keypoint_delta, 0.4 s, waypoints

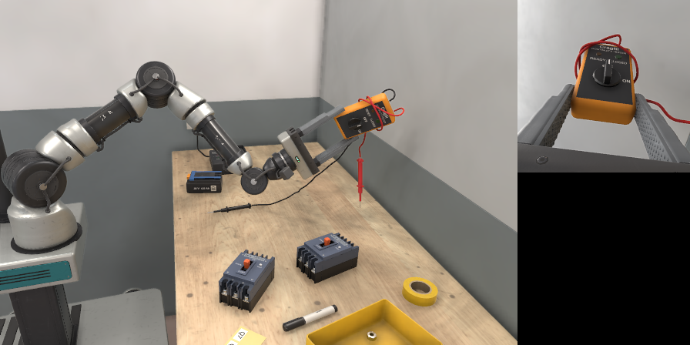R 223 303 1008, 84 -51 15, 51 86 9, 76. Camera 617, 0 40 92, 100 0 0

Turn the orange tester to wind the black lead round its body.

R500500500504507501495489499
